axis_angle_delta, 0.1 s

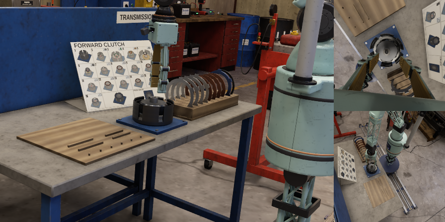R 530 229 144, 0 0 -100, 81 -59 0, 83. Camera -522 1673 535, 55 -79 -27, -81 -59 8

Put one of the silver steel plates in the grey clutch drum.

position: 0.0 -3.6 1.5; rotation: 0.00 0.06 1.00 8.5; gripper: 12.3
